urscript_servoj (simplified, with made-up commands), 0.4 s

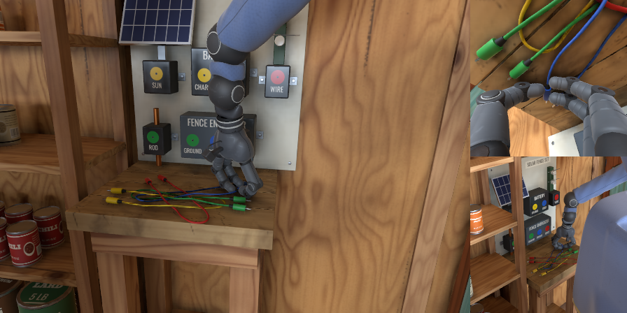R joints 99 26 -123 102 -54 -14 92, 815 -101 776, 28 2 -96, 31 94 11, 6, tips 0 -18 159, 15 10 159, -15 12 160. Torso joints 678. Camera 160 -465 1093, 83 48 -29, 50 -86 2
servoj([1.7216, 0.4510, -2.1553, 1.7724, -0.9385, -0.2393, 1.6142])
rq_move(244)
set_thumb([0.000, -0.018, 0.159])
set_index([0.015, 0.010, 0.159])
set_middle([-0.015, 0.012, 0.160])
set_torso([0.678])

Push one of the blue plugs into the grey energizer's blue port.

servoj([1.7201, 0.4506, -2.1576, 1.7725, -0.9374, -0.2436, 1.6122])
rq_move(255)
set_thumb([0.000, -0.013, 0.157])
set_index([0.015, 0.007, 0.159])
set_middle([-0.015, 0.009, 0.158])
